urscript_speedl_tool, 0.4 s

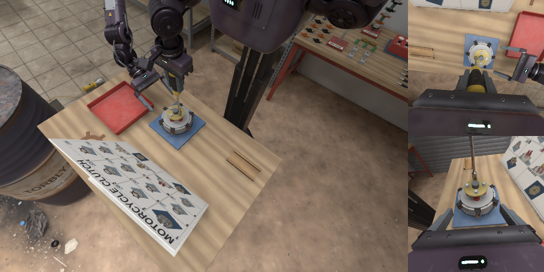R -150 603 490, 64 54 -55, -66 0 -75, 110. L -71 434 412, 1 100 2, -79 -1 61, 29. Base. Camera 1539, 4 88 47, 100 -4 0

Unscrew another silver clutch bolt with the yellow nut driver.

speedl(in_tool([0.000, 0.000, 0.000, 0.00, 0.00, 0.00]), a=5) # right
rq_move(0) # right
speedl(in_tool([-0.001, -0.001, 0.000, -0.01, 0.01, -0.77]), a=5) # left
rq_move(254) # left
set_base([0.000, 0.000, 0.000])
